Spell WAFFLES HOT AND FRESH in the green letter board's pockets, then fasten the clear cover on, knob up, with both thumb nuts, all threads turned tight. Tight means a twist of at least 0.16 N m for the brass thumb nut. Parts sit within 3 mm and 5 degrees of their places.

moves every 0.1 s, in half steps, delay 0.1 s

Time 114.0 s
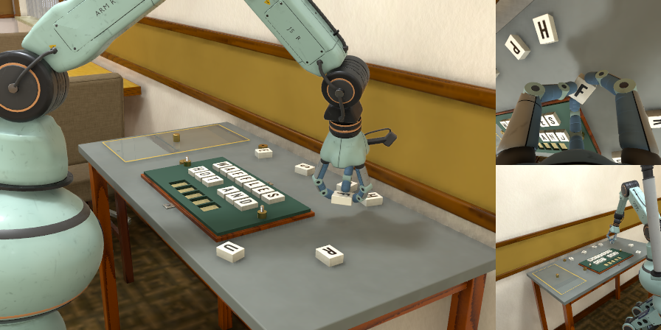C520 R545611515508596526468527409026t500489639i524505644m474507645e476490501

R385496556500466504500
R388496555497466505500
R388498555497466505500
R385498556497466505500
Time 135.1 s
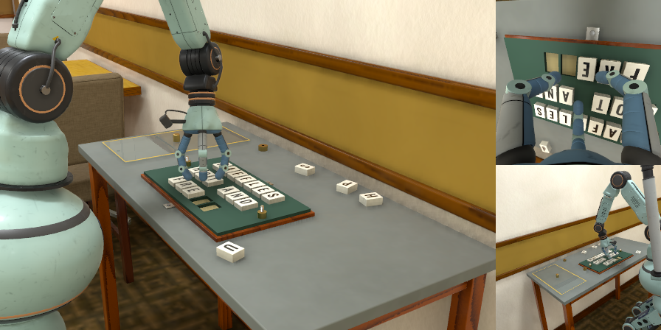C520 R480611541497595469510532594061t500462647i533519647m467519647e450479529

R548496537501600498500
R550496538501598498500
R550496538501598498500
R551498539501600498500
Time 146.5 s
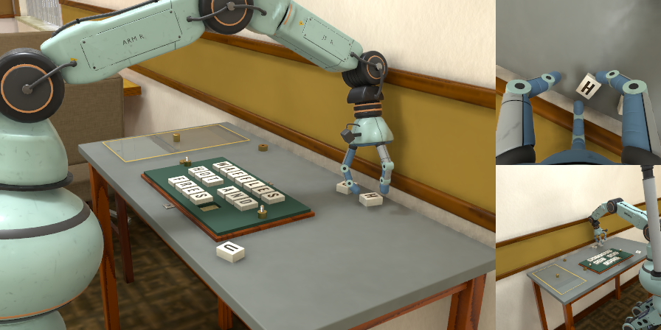C520 R571615531510595471471531590061t500461647i533519647m467519647e489522522

R499512502
R499524502502500501500
R499526502
R502520501t500506500i494497500m505497500
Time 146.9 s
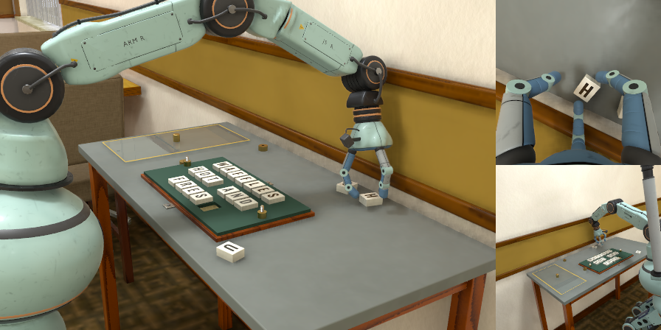C520 R570619531510595471471530591061t500461647i533519647m467519647e490524522

R500512500t500512500i489494500m511494500
Rt500512500i489494500m511494500
Rt500512500i489493500m511494500
Rt500502499i494497498m506497498
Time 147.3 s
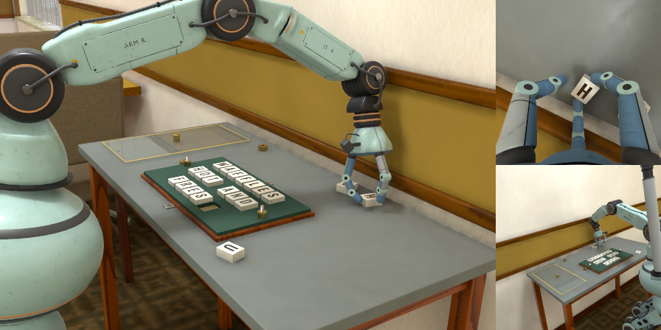C520 R570620531510595471471530591041t500475647i527513648m473514648e490525523

Rt500510495i480490490m519491491
Rt500520488i466484478m533483479
Rt500527483i458480468m541480469
Rt500519488i459484471m541483471
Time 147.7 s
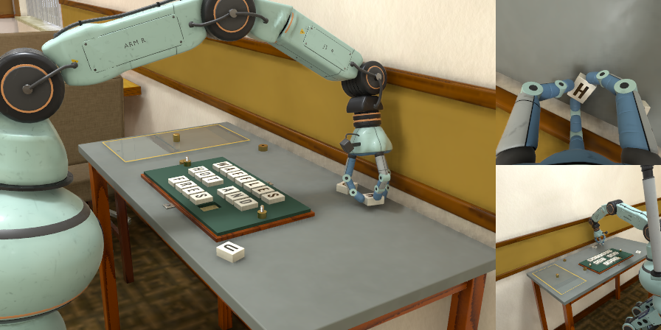C520 R570620531510595471471530591027t500488640i525506645m474506645e490525523

Rt500514491i460486472
R500496500500502500500
R491482499500510500500
R479468496501524498500
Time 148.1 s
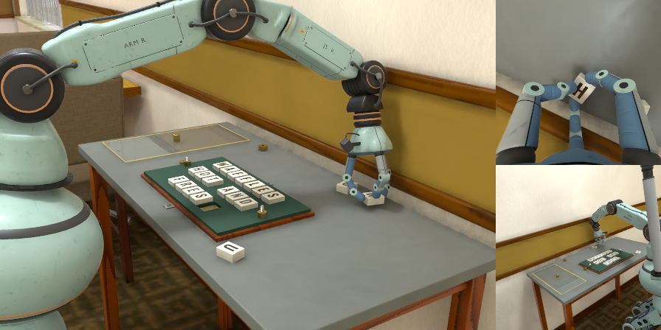C520 R570619531509595471473530592026t500489639i524506645m474506645e490524523

R455464493503550499500
R433470491503572499500
R410476489503588499500
R397482488504596498500
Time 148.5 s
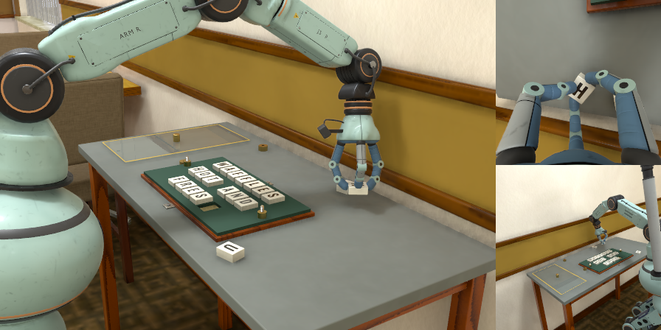C520 R556612529497596472520528594026t500489639i524506645m474506645e485513521

R391486486502600497500
R391490486501600498500
R389494485501600498500
R387494484501600498500
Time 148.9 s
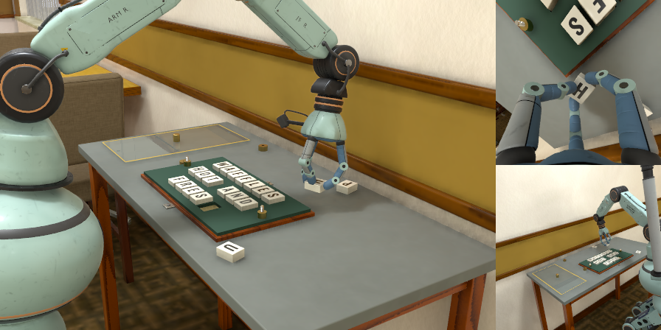C520 R535610527484597481573525563026t500489639i524506645m474506645e480501519

R389496485499600497500
R388498487499602497500
R388502487497600498500
R391504486496600500500
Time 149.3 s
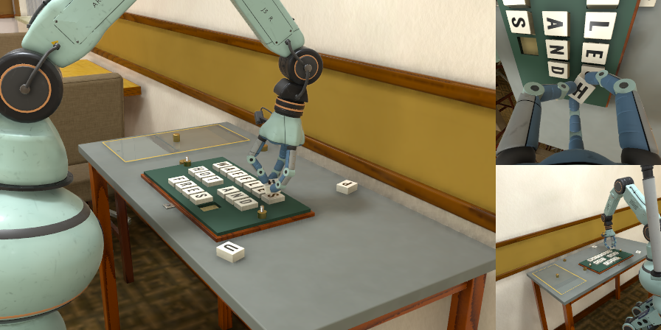C520 R508610524478597497597522488026t500489639i524506645m474506645e467484513

R392506487497600501500
R400508487497596501500
R416512488496584500500
R439514493497566501500
